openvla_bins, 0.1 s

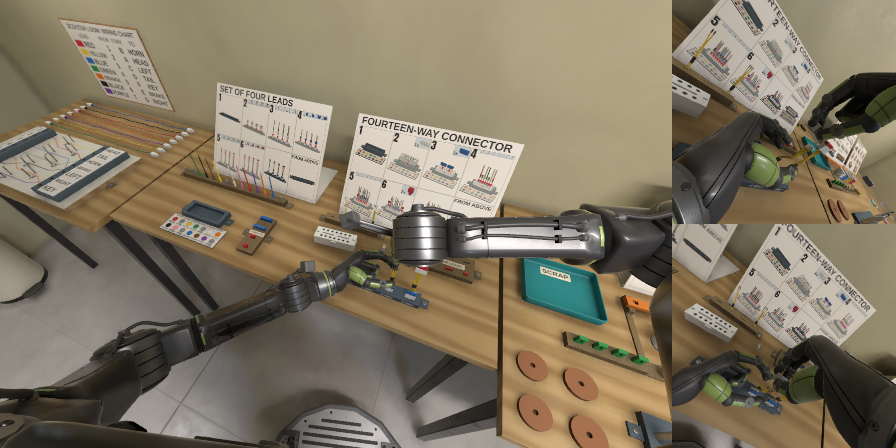R 131 67 566, -1 65 76, 36 -71 60, 4, tips 16 38 125, 24 57 125, 6 55 125, -10 43 56, -22 42 51. L 126 115 619, 96 24 -14, -27 73 -63, 32, tips 15 -23 125, 24 -70 125, 6 -71 125, -10 -40 66, -21 -39 60. Base. Head 6 49. Camera 1426, 0 -66 -75

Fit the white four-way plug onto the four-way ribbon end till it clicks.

128 128 128 128 128 128 0 128 128 128 128 128 128 128 128 128 128 128 128 128 128 128 128 128 128 128 128 128 78 128 125 128 128 131 128 128 130 128 128 128 128 128 128 128 128 128 128 128 128
